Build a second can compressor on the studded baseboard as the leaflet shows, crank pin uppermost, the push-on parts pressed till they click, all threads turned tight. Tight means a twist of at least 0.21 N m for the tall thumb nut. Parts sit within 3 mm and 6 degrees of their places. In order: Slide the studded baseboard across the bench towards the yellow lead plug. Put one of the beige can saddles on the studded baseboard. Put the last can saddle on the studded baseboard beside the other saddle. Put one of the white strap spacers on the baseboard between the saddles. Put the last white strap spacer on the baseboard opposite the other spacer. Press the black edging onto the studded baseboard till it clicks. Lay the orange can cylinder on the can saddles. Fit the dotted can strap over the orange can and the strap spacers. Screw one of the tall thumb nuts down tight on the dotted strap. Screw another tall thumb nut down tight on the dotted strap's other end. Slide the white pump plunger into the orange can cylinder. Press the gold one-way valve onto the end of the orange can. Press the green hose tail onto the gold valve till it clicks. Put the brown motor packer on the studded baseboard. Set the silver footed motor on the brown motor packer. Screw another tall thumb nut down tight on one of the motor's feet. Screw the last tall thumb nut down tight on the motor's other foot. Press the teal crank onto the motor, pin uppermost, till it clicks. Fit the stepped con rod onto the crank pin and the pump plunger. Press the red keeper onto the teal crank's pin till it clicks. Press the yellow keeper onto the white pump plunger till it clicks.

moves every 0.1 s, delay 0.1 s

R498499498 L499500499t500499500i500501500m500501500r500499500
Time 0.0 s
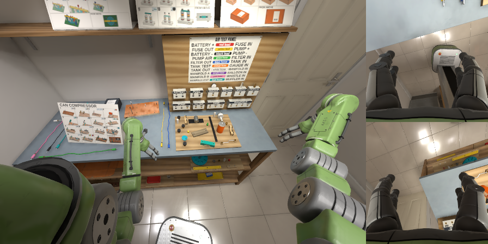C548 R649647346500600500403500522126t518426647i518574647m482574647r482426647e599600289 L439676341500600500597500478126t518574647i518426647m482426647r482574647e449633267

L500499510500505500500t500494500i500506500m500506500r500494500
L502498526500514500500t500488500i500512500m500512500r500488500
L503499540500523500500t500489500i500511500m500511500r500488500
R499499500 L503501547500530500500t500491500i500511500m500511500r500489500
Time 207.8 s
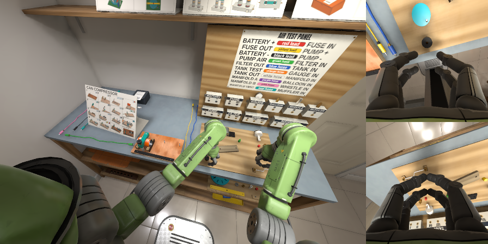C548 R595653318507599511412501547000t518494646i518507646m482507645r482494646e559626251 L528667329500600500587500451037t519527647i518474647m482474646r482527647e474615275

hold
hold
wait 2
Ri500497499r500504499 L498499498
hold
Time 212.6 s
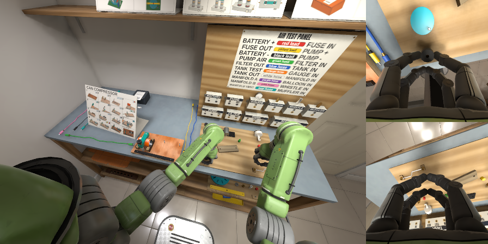C548 R592653322507599511412501547000t518494646i518507646m482507646r482494646e558626252 L528676334500600500588500452021t519519646i518482646m482493646r482503647e475619278

R449498532499500501500 L469481527499491500500
R444500530t500502499 L462482531499489500500
R441500529499501501500 L456481532500487500500
R440500525499501502500 L453480531500487500500
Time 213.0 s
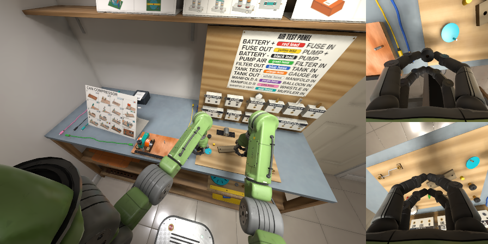C548 R571654334506599508412502547000t518494646i518507646m482507646r482494646e554624260 L515669345500600499594499465021t519519646i518482646m482493646r482503647e473616282

R439500523 L451481529500487500500
R438501520500500502500 L449483526500487501500
R437502517499500502500 L447485523500487501500
R438503514499500502500 L447485520500487501500
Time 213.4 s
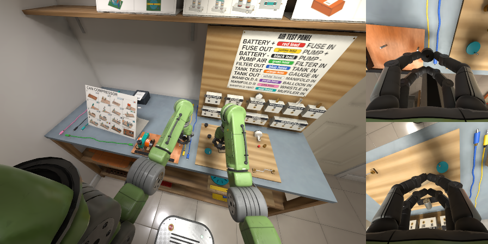C548 R545655344505600506412501548000t518494646i518507646m482507646r482494646e547624269 L494662357501600499599499484021t519519646i518482646m482493646r482503647e466612287

R437505512499500502500 L446485517501487501500
R437506510499500502500 L444486514501487501500
R437507507499501502500e485503511 L444487511500487500500e482496508
R437509504499501502500 L444488508500487500500
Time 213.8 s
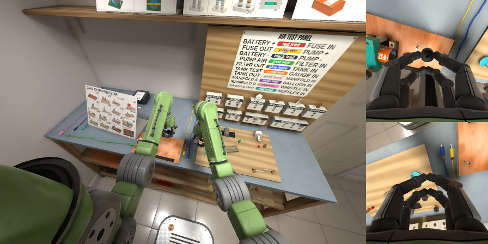C548 R519657349503600503412501548000t518494646i518507646m482507646r482494646e536623277 L471656365501600499600499503021t519519646i518482646m482493646r482503647e459608289

R437513501499500502500 L443489505501487501500
R440517498499500502500t500503499 L447491502501489502500
R444525494499500502500 L453494500500490502500
R460534490 L464498499500492501500
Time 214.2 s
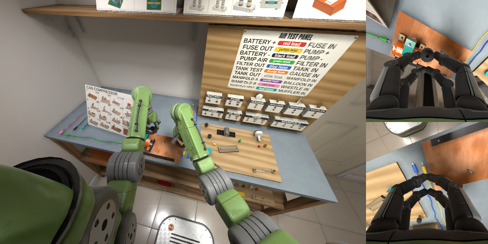C548 R493663350502600501413501549000t518494646i518507646m482508646r482494646e525623282 L448652367501600500598499520021t519519646i518482646m482493646r482503647e451605291

R477540487500500502500m500496498 L474503498500494501500
R491537490 L487504497
R499529495 L497500498501499501500
R502519498
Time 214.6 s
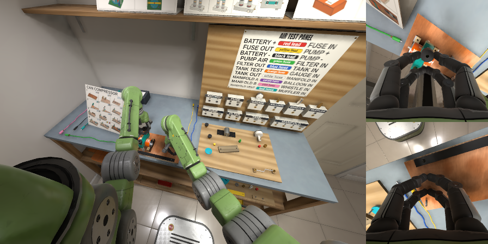C548 R484679346501600499413501549000t518494646i518507646m482507646r482494646e520628280 L439653367500600500596500527021t519519646i518482646m482493646r482503647e448605291

R502511499
R501507499t500507497i500490496m500490496r500510496 L501499499
R502509499t500518490i500476486m500476486r500524486
Rt500526484i500464475m500465476r500535475
